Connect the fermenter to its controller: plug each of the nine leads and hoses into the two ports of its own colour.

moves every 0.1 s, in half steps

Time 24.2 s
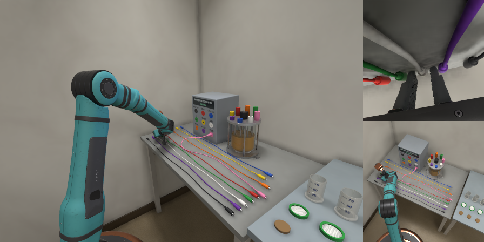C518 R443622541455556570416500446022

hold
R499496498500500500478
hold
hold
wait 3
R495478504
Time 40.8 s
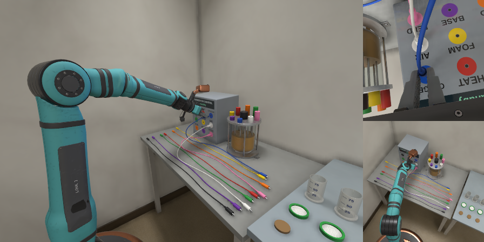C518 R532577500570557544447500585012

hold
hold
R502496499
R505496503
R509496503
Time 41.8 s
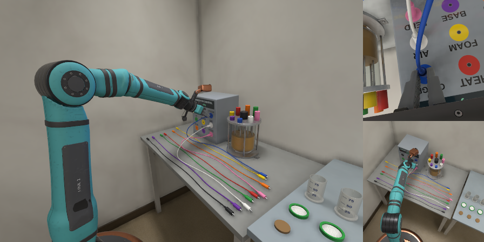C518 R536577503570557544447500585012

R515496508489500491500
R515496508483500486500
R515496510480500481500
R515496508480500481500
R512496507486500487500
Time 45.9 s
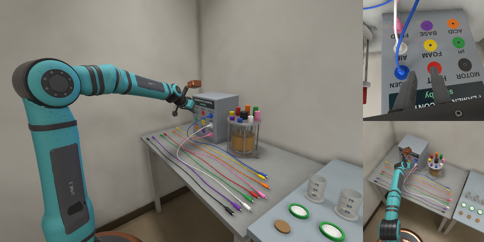C518 R516571505555565553428504570022

R410518528488456510500
R410520528490456509500
R412522528493454510500
R412524528495454510500
R414526527497454509500
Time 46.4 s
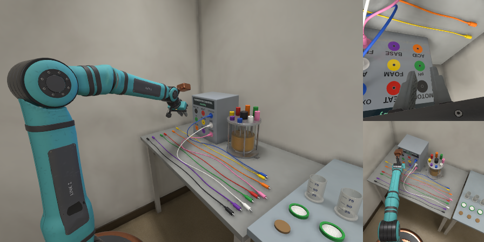C518 R496577512530572563409503541022

R412530526498454509500
R414532525500454508500
R414532525502452508500
R416536525504452507500
R413538523506454507500
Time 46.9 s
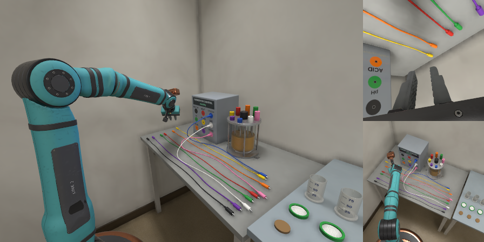C518 R479583518506572569400498510022

R413542523508454506500
R413542523510454507500
R413546523512454507500
R413550523514456506500
R413552523516456504500
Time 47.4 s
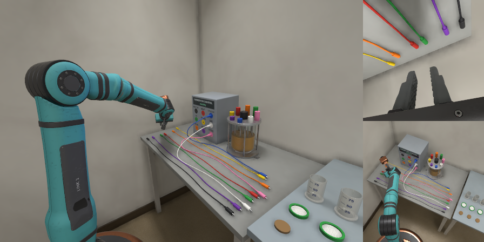C518 R458595524476565572404495472022

R413554522518458503500
R418554520520462503500
R428552519517468501500
R449548517513476500500
R465542516507486502500
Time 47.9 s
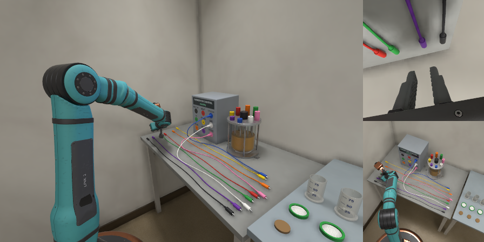C518 R442607530457557571414500448022

R482528509
hold
R498500499
hold
hold
R492512509
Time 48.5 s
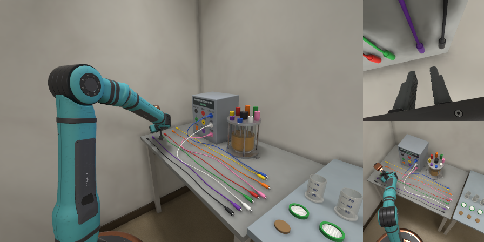C518 R441610531456556570415499447022

R484528517499498498500
R478542525
R480542525
R485534519
R491528511
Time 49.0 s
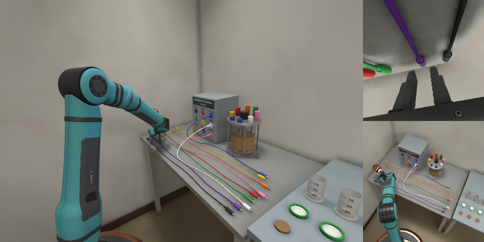C518 R437618536456556570416500446022

R493524506
R495522504
R496514501
hold
hold
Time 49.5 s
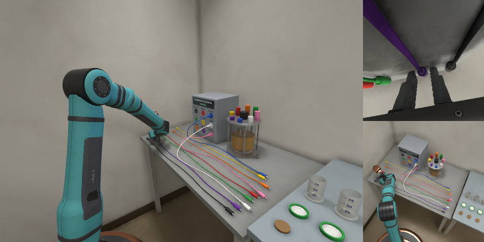C518 R437623537456556570416500446022

R499496498
R499496498500500500478
hold
hold
hold
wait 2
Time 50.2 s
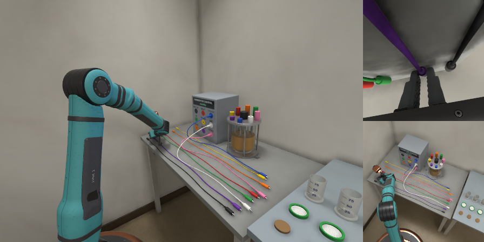C518 R437622537456556570416500446012

R499476498
R501452498
R509430495496506499500
R518424491489510499500
R531438487479518498500
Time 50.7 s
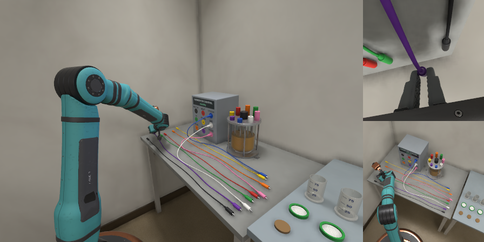C518 R439611536458559569414498450012

R545458483472524498500
R553474480468530497500
R556480479468532497500
R556482477469532494500
R558482477473534493500
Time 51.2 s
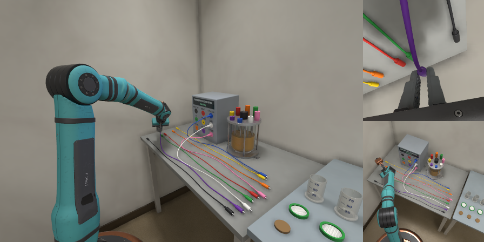C518 R451606532474576560405489472012

R558484477475536493500
R558484477478540490500
R558488479480540489500
R558488479483542486500
R558488479488542487500
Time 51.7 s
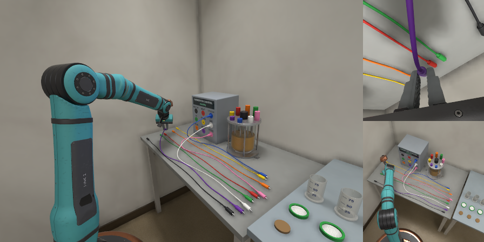C518 R464604527497586551400494504012

R558488477489542484500
R560490476494542485500
R560492478497542482500
R560494478501542483500
R560494478503542482500
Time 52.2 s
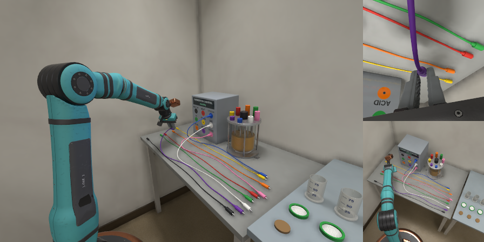C518 R478602522523586545407506536012

R562496478507542481500
R564498477509542481500
R564498477513540481500
R564500477518538482500
R566502476522536483500
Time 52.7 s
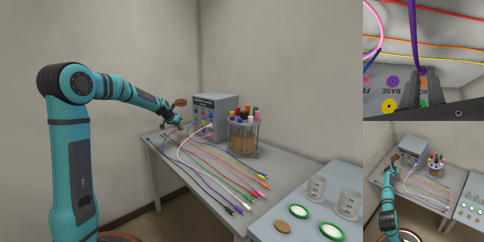C518 R493602517548577542424513564012

R566504476524534483500
R567508478527532484500
R567510478529530485500
R568512484530526487500
R566512489526520490500
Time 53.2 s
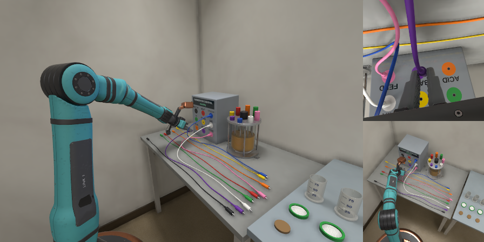C518 R508604513566562543442505581012

R563514502519514492500
R560516514513510494500
R554516522
R542514523
R527506515
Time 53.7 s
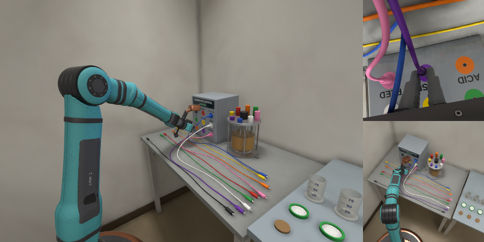C518 R521609517570556544447500585012

hold
hold
hold
hold
hold
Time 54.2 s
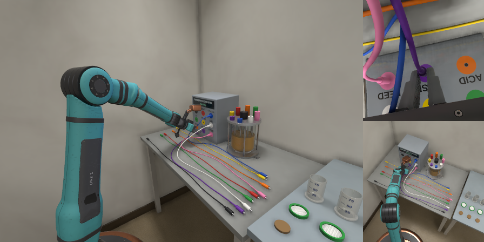C518 R522609517570556544447500585012

hold
hold
R502498501
R507500504501500502500
R510500505
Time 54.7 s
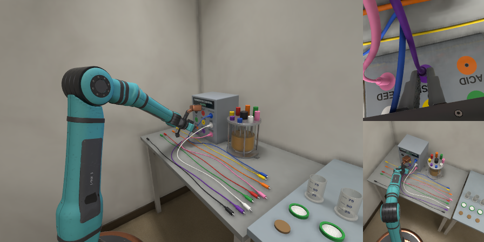C518 R523609518570557544447500585012

R512498507
R512496507
R512496507
R512496507497500497500
R512496507494500493500
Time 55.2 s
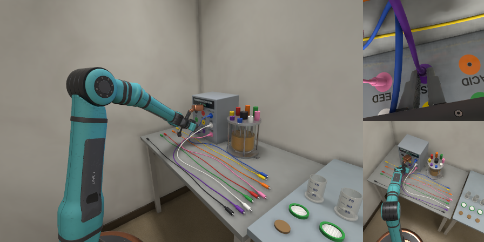C518 R525609520570557543447501585012

R513496509488500489500
R515496510483498486500
R515496510478498483500
R516496512478498483500
hold
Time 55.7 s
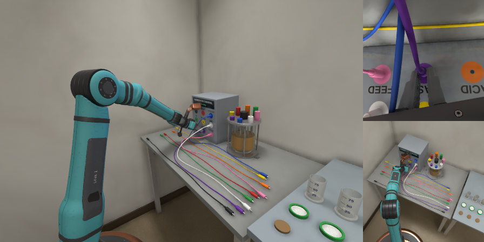C518 R526609521575556534448519583012

R514496511496498493500
hold
R512496507
hold
hold
R515496508511498501500
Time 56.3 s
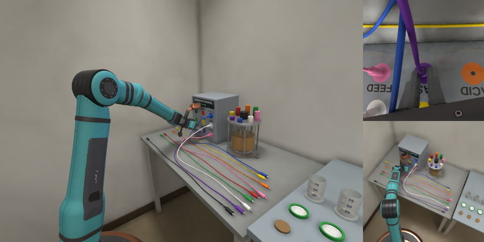C518 R527609521576556534448521583012

R517496509519498507500
R519496509526498511500
R517496508527500513500
R517496508524500510500
R515496508
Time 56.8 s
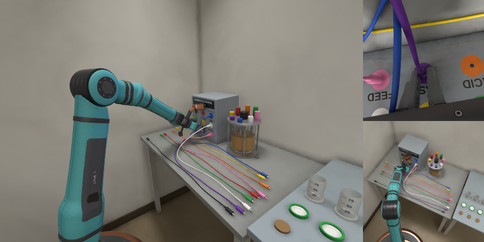C518 R527609521570557542447503585012

R509496503508500500500
R502496501
R497496497504500499500
R492496494502500499500
R491496492
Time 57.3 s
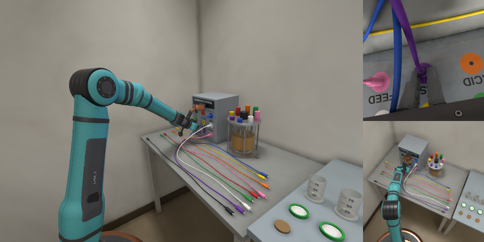C518 R527609521570556544447500585012

hold
hold
R497496497
R501496498499500502510
R502496499
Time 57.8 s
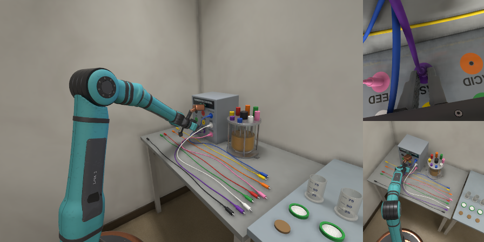C518 R527609521570556544447500585022

hold
hold
hold
hold
R486482489
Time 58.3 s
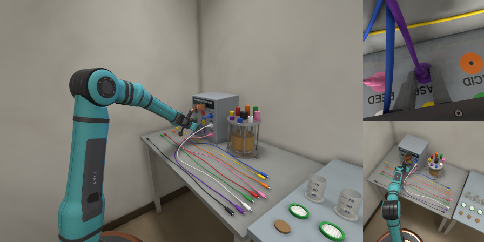C518 R527609521569557544447500585022

R470466482
R448450480494496502500
R436446488488490503500
R429456506479484508500
R428466523472478512500
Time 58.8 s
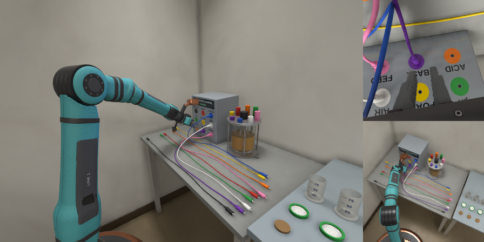C518 R517600519566561543443504582022

R429478535469472515500
R432486539472466517500
R438490539476464517500
R443492540480462516500
R446492543484460517500
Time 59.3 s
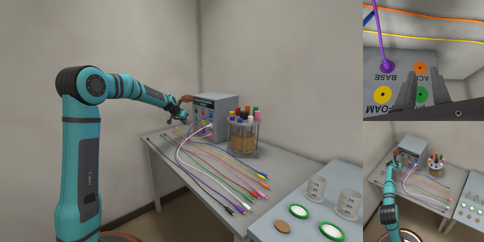C518 R501598529545579543421512561022

R450494542489458518500
R454498541493458519500
R458500542497458518500
R461504543500456515500
R463502544504456513500
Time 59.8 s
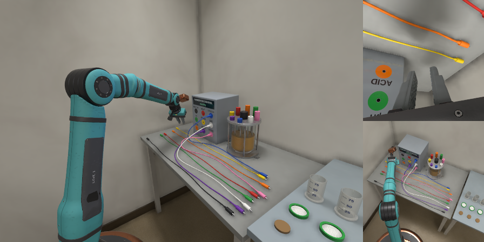C518 R492598539519585550405503531022

R465506544508456514500
R469506544512456513500
R474508545515458510500
R476510545517458509500
R476512547521460508500
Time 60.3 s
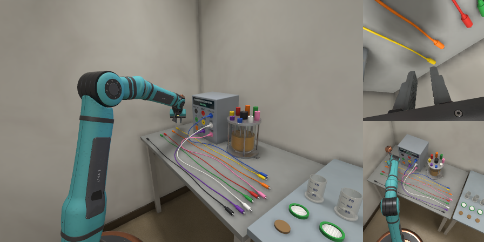C518 R485600550493580560400493498022

R479512548523460508500
R481514549526462505500
R483514549530464502500
R485514548532468501500
R488512545531470499500
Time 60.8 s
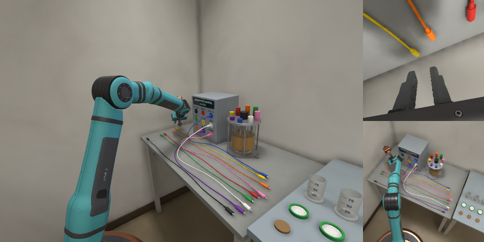C518 R481604561473566571405495469022

R497516545527474500500
R505520546523480500500
R514524542515486500500
R519522536508492500500
R516512520
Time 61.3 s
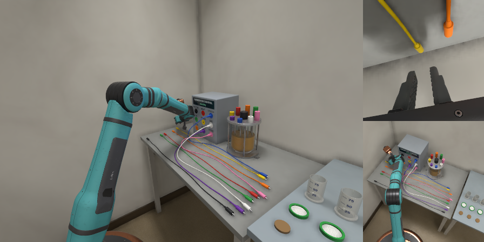C518 R484609571464556575410500457022

R507504508
hold
hold
R499496498
R500500500500500500503
R492512509500502500500
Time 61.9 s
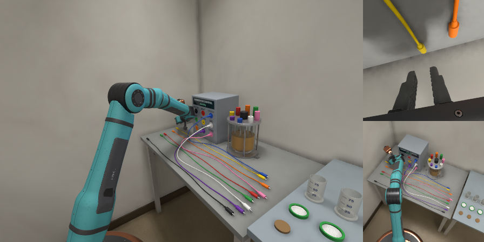C518 R484610572464556575410500457025

R487526519500504500500
R481538527
R483540528500504500500
R485534521
R489526512
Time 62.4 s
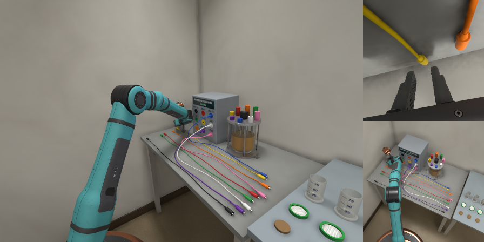C518 R481618577466556576409500459025

R493522506
R497522503
hold
R499504498
hold
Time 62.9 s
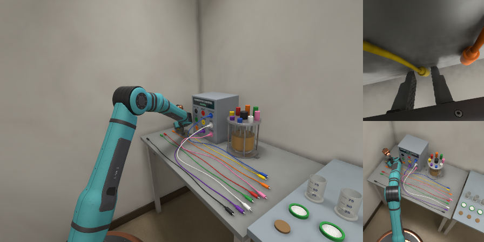C518 R481622579466556576409500459025

R499496498500500500475
hold
hold
hold
hold
hold
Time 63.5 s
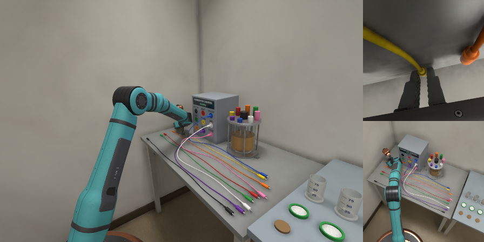C518 R481622579466556576409500459012

R492478494
R486458487
R479434477500504500500
R480424468496508499500
R491424455490518501500
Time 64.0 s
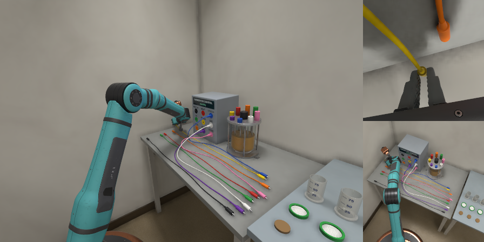C518 R478612575468557576407499462012

R502430443484526501500
R514438433481534499500
R518446428479536500500
R523452429481540499500
R523456431482540497500
